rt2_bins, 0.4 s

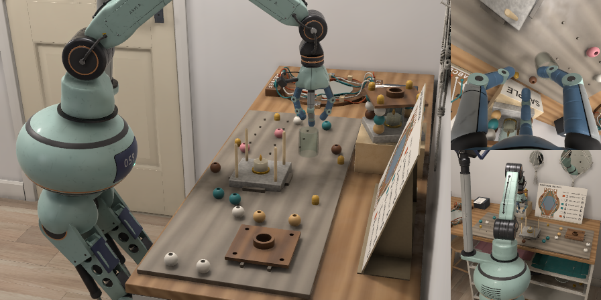R 558 119 928, 2 0 -100, -8 100 0, 44, tips 0 -30 147, 26 15 146, -26 15 146. Base. Camera 832 -1617 1640, -26 87 -42, 96 27 -3

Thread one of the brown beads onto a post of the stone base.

0 169 172 94 128 125 134 176 128 128 128 128 128 128 128 128 128 128 128 128
